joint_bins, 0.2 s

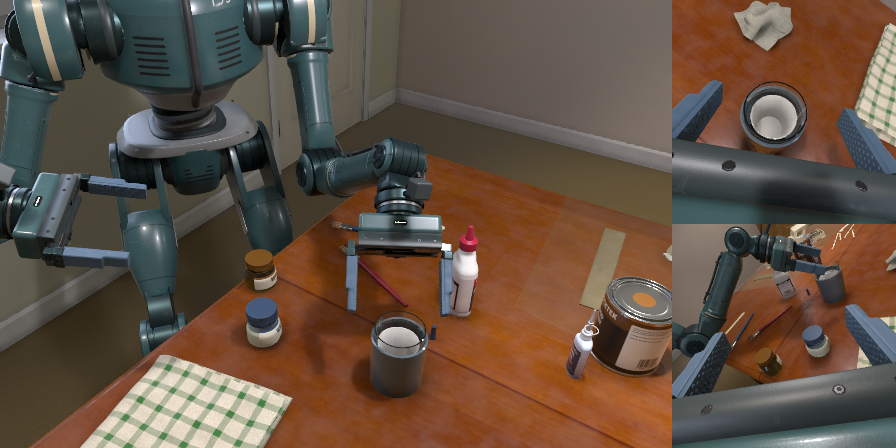R joints 14 21 8 112 -86 83 -37, 446 -149 217, 27 94 -18, 93 -31 -22, 110. L joints 28 -5 5 96 17 -75 154, 626 158 126, 74 -34 -59, -41 -91 0, 110. Torso joints 278. Camera 1106 -120 633, -77 30 -57, 37 93 0

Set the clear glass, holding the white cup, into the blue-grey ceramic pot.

128 128 128 128 128 128 128 255 125 127 129 156 126 104 134 255 128
